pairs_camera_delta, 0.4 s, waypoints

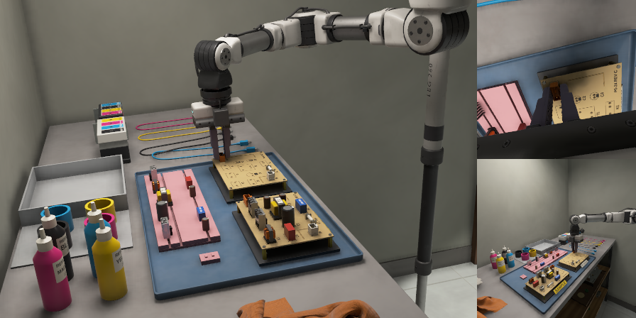R -39 -14 1278, 7 93 36, 97 -15 19, 14. Base. Camera 490, -7 -93 -36

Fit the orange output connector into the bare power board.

position x=+0 y=+0 z=+0 rotation rx=+0.3 ry=-0.3 rz=+0.1 grip=+15 | base forward=+0 left=+0 turn_left=+0.0
